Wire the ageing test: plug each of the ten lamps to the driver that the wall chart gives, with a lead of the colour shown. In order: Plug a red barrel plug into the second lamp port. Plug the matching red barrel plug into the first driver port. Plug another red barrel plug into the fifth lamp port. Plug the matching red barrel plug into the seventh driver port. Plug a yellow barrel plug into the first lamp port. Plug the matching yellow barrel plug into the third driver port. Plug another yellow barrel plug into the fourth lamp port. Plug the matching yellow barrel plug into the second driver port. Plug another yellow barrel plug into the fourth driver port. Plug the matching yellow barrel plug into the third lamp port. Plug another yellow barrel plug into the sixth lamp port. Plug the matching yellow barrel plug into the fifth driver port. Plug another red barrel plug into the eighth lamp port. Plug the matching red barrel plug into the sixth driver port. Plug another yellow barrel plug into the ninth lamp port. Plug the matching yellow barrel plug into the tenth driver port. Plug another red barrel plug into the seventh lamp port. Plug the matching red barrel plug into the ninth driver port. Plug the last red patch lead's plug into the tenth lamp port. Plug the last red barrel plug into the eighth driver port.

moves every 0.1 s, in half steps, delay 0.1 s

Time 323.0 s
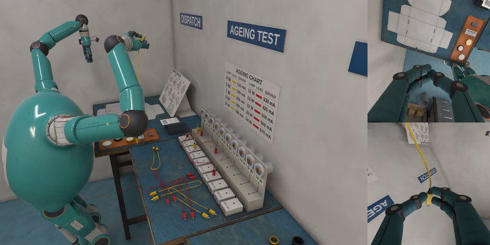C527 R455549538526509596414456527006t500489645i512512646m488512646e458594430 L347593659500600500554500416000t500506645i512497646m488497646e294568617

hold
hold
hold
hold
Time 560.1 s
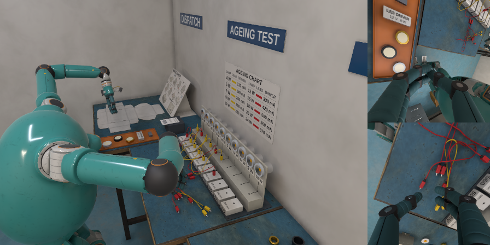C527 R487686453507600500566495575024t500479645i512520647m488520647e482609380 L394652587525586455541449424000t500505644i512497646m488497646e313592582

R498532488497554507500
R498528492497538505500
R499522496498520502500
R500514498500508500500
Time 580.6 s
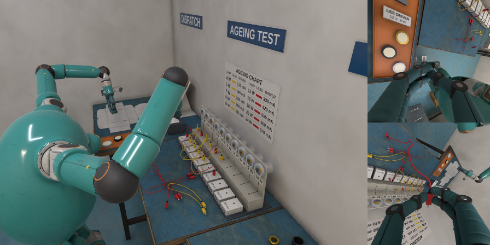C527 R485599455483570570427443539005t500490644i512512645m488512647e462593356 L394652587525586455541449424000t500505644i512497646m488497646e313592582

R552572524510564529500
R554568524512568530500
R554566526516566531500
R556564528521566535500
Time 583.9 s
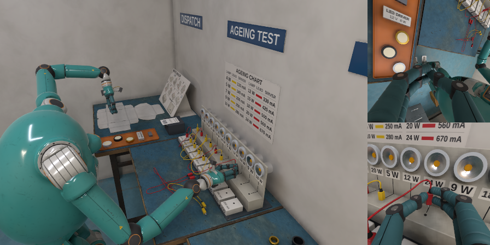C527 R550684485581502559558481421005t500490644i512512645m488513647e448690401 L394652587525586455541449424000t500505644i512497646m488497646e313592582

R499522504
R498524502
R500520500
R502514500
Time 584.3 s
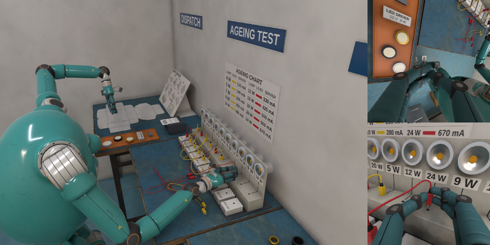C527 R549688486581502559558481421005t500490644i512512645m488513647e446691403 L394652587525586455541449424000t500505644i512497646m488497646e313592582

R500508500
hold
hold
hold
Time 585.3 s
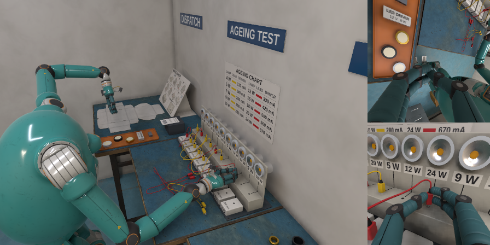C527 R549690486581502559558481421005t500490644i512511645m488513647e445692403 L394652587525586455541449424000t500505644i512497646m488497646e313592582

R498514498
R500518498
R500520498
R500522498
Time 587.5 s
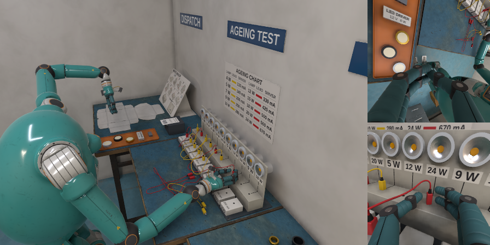C527 R549691486581502559558481421025t500478645i512520646m488520646e444692403 L394652587525586455541449424000t500505644i512497646m488497646e313592582

hold
R498500498
R493496495
R488492492
R488490492
R486488491
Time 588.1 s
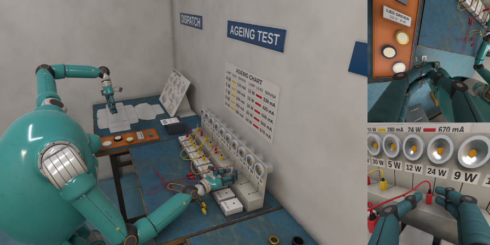C527 R547690485581502559558481421025t500478645i512520646m488520646e443692402 L394652587525586455541449424000t500505644i512497646m488497646e313592582

R476476484498498502500
R465462476495496505500
R451446469484490513500e536454395
R438436465474482522500e564416369
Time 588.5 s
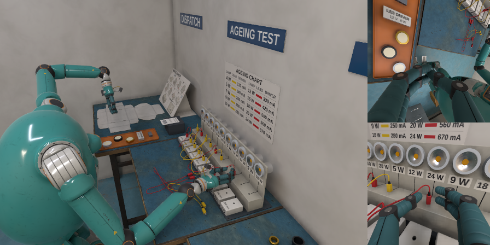C527 R542685481580505560560481422025t500478645i512520646m488520646e443692394 L394652587525586455541449425000t500505644i512497646m488497646e313592582

R428440465465478529500e579382374
R420448469456474537500e583356394
R413458470451474540500e579348423
R404470470447478539500e566358454
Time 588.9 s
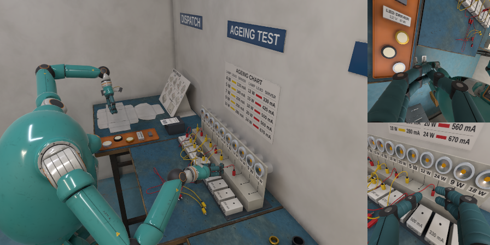C527 R528673473567535565574478436025t500478645i512520646m488520646e458669369 L394652587525586455541449424000t500505644i512497646m488497646e313592582

R402488469447484539500e554384485
R402498470447488539500
R405516472447496541500
R407528474447502541500
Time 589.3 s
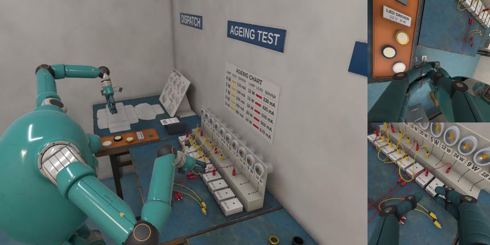C527 R507670466544574551587480455025t500478645i512520646m488520646e469645364 L394652587525586455541449424000t500505644i512497646m488497646e313592582

R414542478449508543500
R421550483452512544500e539500574
R435558489459514541500e531494563
R449562492466516535500e524488548
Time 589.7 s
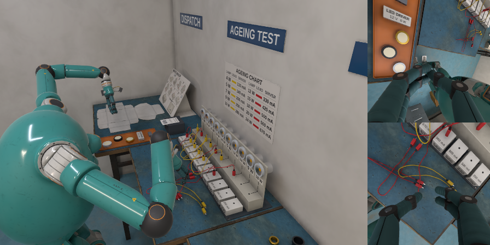C527 R487679460519597517589490456025t500478645i512520646m488520646e478642377 L394652587525586455541449424000t500505644i512497646m488497646e313592582

R466556494475514527500e514490532
R481544498485508519500e506502521
R492528500494504509500e502508510
R496520499497502505500
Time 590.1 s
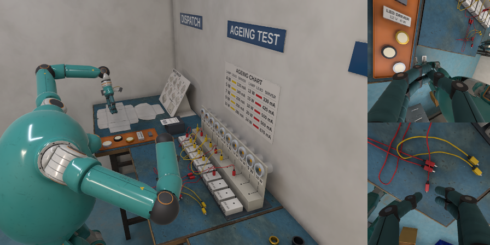C527 R479691458500600497586499449025t500478645i512520646m488520646e481641385 L394652587525586455541449424000t500505644i512497646m488497646e313592582

hold
hold
hold
R500510500
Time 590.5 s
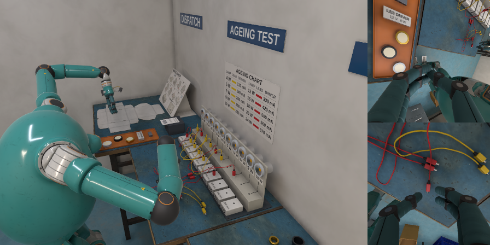C527 R478693457498600496586500448025t500478645i512520646m488520646e481642385 L394652587525586455541449424000t500505644i512497646m488497646e313592582

R500520500
R500532498
R500540498500498500500
R500542500
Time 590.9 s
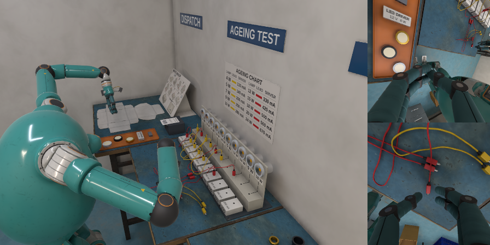C527 R478696457498600496586500448025t500478645i512520646m488520646e481644385 L394652587525586455541449424000t500505644i512497646m488497646e313592582

R500536500
R500528500
R500522500
R500518500
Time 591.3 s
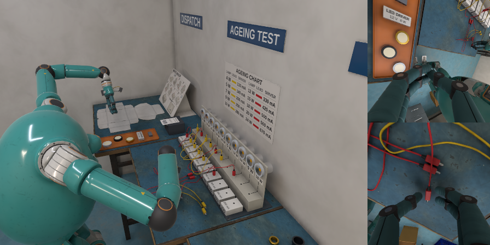C527 R478705457497600496586500449025t500478645i512520646m488520646e479647385 L394652587525586455541449424000t500505644i512497646m488497646e313592582

R500514500
R500510500
R500512500
Rt500502500i500499500m500499500
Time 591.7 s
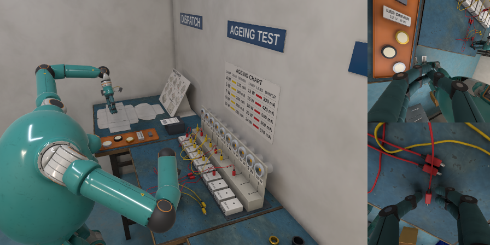C527 R478707457498600496586500449025t500479645i512520646m488520646e479649385 L394652587525586455541449424000t500505644i512497646m488497646e313592582

Rt500505498i500496499m500496499
Rt500508498i500494499m500494499
hold
Rt500506499i500494500m500496499
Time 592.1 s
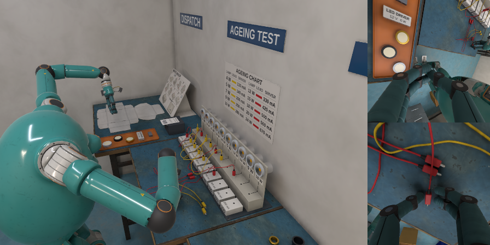C527 R478708457498600496586500449019t500482644i512519645m488517646e479649385 L394652587525586455541449425000t500505644i512497646m488497646e313592582

Rt500506498i500493499m500495498
R496506501t500506498i500493499m500495498
Ri500493499m500495499
R496504501t500504499i500495500
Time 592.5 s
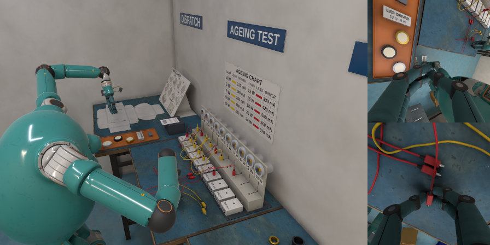C527 R478708457498600496586499449008t500489642i512514644m488513644e479649385 L394652587525586455541449424000t500505644i512497646m488497646e313592582

Rt500504499
Rt500505499m500495499
Rt500506498i500495499
Ri500494499
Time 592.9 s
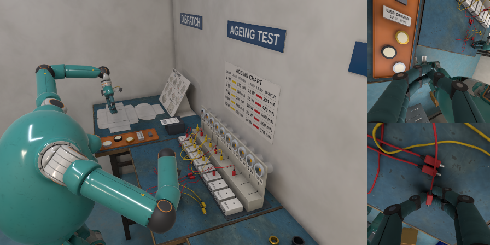C527 R478708457498600496586499449007t500489643i512514645m488513645e479649385 L394652587525586455541449424000t500505644i512497646m488497646e313592582

R496502499i500493499m500494498
R496496499
R498488498t500506498
R500482500t500507498
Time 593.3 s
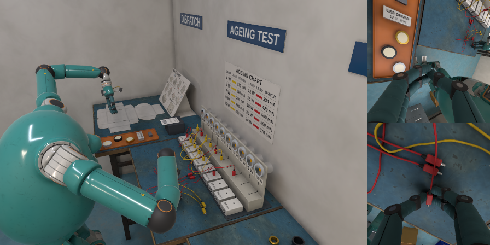C527 R477707457498600496586500449007t500489643i512513645m488512645e479649385 L394652587525586455541449424000t500505644i512497646m488497646e313592582

R502482502500496500500i500494498m500494498
R505484503500492500500
R509476504500478502500
R513470506500462502500
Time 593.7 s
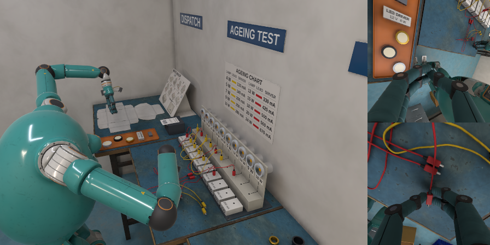C527 R478703457498600496588500453007t500489644i512513646m488512645e480647385 L394652587525586455541449424000t500505644i512497646m488497646e313592582

R516466509500444502500
R516466511500430502500
R517468513502424502500
R517472515502422502500
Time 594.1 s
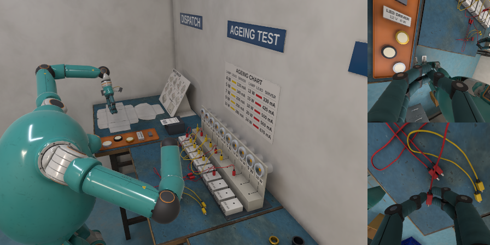C527 R482696460498600496600502496007t500489644i512513646m488512645e482642387 L394652587525586455541449424000t500505644i512497646m488497646e313592582

R518474517502420500500
R518476519504420497500
R518478519506422491500e507476505
R518478519507424486500e504476497
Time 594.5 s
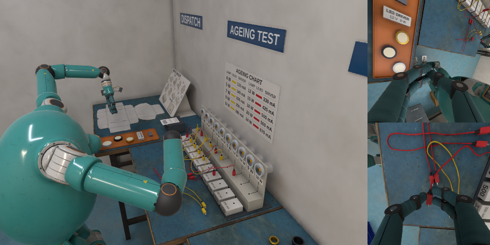C527 R485691463500600498589501546007t500489644i512513646m488512645e484638390 L394652587525586455541449424000t500505644i512497646m488497646e313592582

R521478522510428480500e501480494
R524478526513434473500
R527478533518454468500
R533474540528480466500
